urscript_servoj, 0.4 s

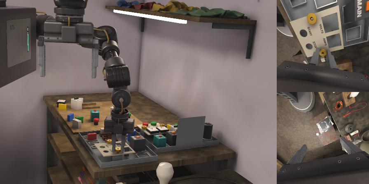R joints 154 46 -147 96 -83 38 -164, 461 -477 448, 0 0 -100, 97 26 0, 110. L joints 88 -12 -121 65 -61 11 81, 535 -34 66, 0 0 -100, 100 1 0, 23. Torso joints 838. Camera 699 -1308 628, -8 97 -25, 99 9 7
servoj([2.6803, 0.7983, -2.5686, 1.6745, -1.4520, 0.6650, -2.8624]) # right
rq_move(0) # right
servoj([1.5380, -0.2083, -2.1173, 1.1300, -1.0570, 0.1909, 1.4105]) # left
rq_move(202) # left
set_torso([0.838])

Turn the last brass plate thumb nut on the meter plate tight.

servoj([2.6807, 0.8030, -2.5669, 1.6829, -1.4497, 0.6603, -2.8556]) # right
servoj([1.5461, -0.2124, -2.1405, 1.1380, -1.0361, 0.2051, 0.8970]) # left
rq_move(212) # left
set_torso([0.840])
